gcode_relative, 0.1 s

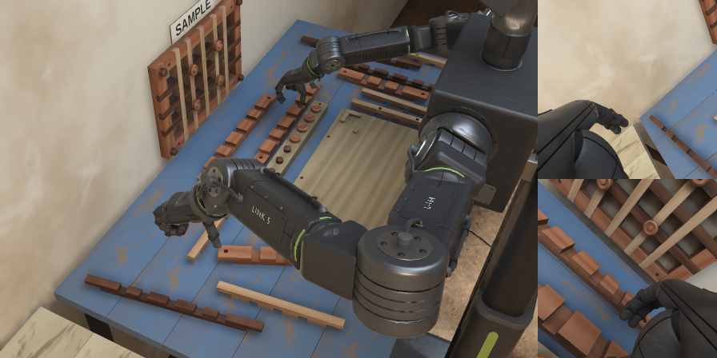R 549 -323 72, 0 0 -100, 100 0 0, 40, tips 13 13 104, 20 66 105, 5 66 106, -8 34 55, -18 33 50. L 424 379 325, 0 0 -100, -100 0 0, 81, tips 13 11 103, 20 -89 104, 5 -89 105, -8 -34 56, -18 -33 50. Base. Camera 31 909 1102, 30 -64 -71, -90 -44 1

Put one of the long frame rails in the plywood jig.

T1 G91 G1 X0.0 Y0.1 Z-4.8 A0.0 B0.0 C0.0 S41.4
